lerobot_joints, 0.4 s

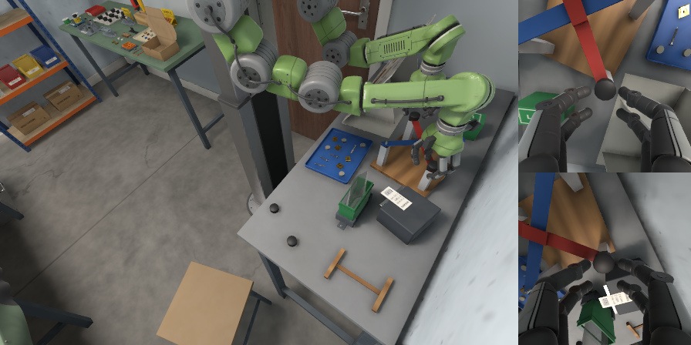R joints -23 16 43 38 139 120 -168, 557 8 140, 0 0 -100, 86 -50 0, 38, tips 18 -27 147, 18 27 147, -18 26 146, -18 -27 147. L joints 2 -8 26 98 112 157 126, 433 214 138, 0 0 -100, -96 -28 0, 38, tips 19 27 147, 18 -27 147, -18 -26 146, -18 26 147. Torso joints 820. Base. Camera 601 -597 817, -51 36 -78, 74 65 -18
{"right_j1.pos": -23.4, "right_j2.pos": 16.3, "right_j3.pos": 42.7, "right_j4.pos": 38.3, "right_j5.pos": 138.9, "right_j6.pos": 120.3, "right_j7.pos": -167.5, "right_grip.pos": 30, "right_thumb_x.pos": 18.2, "right_thumb_y.pos": -26.8, "right_thumb_z.pos": 146.9, "right_index_x.pos": 18.4, "right_index_y.pos": 27.2, "right_index_z.pos": 147.2, "right_middle_x.pos": -18.4, "right_middle_y.pos": 26.4, "right_middle_z.pos": 146.2, "right_ring_x.pos": -18.4, "right_ring_y.pos": -26.6, "right_ring_z.pos": 146.8, "left_j1.pos": 2.4, "left_j2.pos": -8.4, "left_j3.pos": 26.1, "left_j4.pos": 98.1, "left_j5.pos": 112.4, "left_j6.pos": 156.6, "left_j7.pos": 126.2, "left_grip.pos": 30, "left_thumb_x.pos": 18.5, "left_thumb_y.pos": 26.9, "left_thumb_z.pos": 147.1, "left_index_x.pos": 18.4, "left_index_y.pos": -27.2, "left_index_z.pos": 147.0, "left_middle_x.pos": -18.4, "left_middle_y.pos": -26.2, "left_middle_z.pos": 146.3, "left_ring_x.pos": -18.4, "left_ring_y.pos": 26.3, "left_ring_z.pos": 146.8, "t1.pos": 819.7, "forward.pos": 0.0, "left.pos": 0.0, "turn_left.pos": 0.0}

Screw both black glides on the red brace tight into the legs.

{"right_j1.pos": -23.4, "right_j2.pos": 16.3, "right_j3.pos": 42.6, "right_j4.pos": 38.3, "right_j5.pos": 139.0, "right_j6.pos": 120.2, "right_j7.pos": -167.4, "right_grip.pos": 29, "right_thumb_x.pos": 18.2, "right_thumb_y.pos": -25.3, "right_thumb_z.pos": 146.9, "right_index_x.pos": 18.4, "right_index_y.pos": 25.2, "right_index_z.pos": 147.1, "right_middle_x.pos": -18.4, "right_middle_y.pos": 26.6, "right_middle_z.pos": 146.2, "right_ring_x.pos": -18.4, "right_ring_y.pos": -25.2, "right_ring_z.pos": 146.8, "left_j1.pos": 2.2, "left_j2.pos": -8.4, "left_j3.pos": 26.2, "left_j4.pos": 98.0, "left_j5.pos": 112.3, "left_j6.pos": 156.7, "left_j7.pos": 126.2, "left_grip.pos": 29, "left_thumb_x.pos": 18.5, "left_thumb_y.pos": 25.3, "left_thumb_z.pos": 147.1, "left_index_x.pos": 18.4, "left_index_y.pos": -25.7, "left_index_z.pos": 147.0, "left_middle_x.pos": -18.4, "left_middle_y.pos": -26.1, "left_middle_z.pos": 146.3, "left_ring_x.pos": -18.4, "left_ring_y.pos": 24.9, "left_ring_z.pos": 146.8, "t1.pos": 819.7, "forward.pos": 0.0, "left.pos": 0.0, "turn_left.pos": 0.0}
